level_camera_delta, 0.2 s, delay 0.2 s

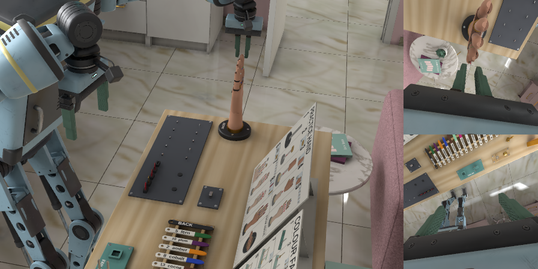R -212 670 1036, 0 100 0, -39 0 -92, 110. L 157 850 1725, 0 100 0, -98 0 18, 18. Base. Camera 1100, 2 56 83, 100 -3 0

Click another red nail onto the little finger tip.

R500501500500500500500 L464464459501501501500 B500500500
